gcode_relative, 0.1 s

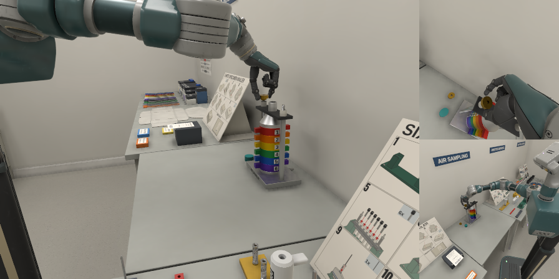R 643 -243 244, 0 0 -100, 90 -45 0, 17, tips 7 24 124, 25 68 125, 6 45 69, -10 42 62, -22 41 56. Base. Camera -12 -833 388, 56 77 -31, 80 -60 -5

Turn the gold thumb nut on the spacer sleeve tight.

G91 G1 X0.0 Y0.0 Z0.0 A0.0 B0.0 C0.0 S5.2
M100 (thumb) 2.5 2.8 0.1
M100 (index) -1.4 -3.0 -0.3
